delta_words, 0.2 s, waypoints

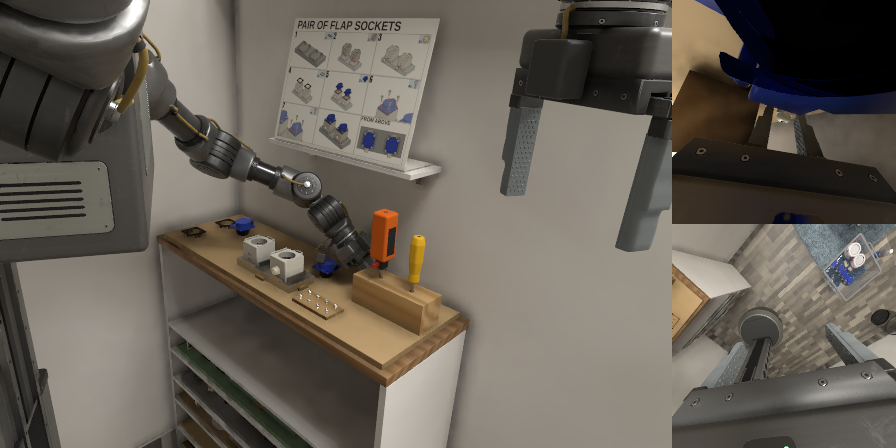R 179 103 341, 0 100 0, 32 0 -95, 110. L 134 535 1046, 67 69 -27, 38 0 93, 30. Base. Camera 570, 2 35 94, 100 -5 0

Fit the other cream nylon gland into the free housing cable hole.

R right 0 L right 0 close 30 B500500500
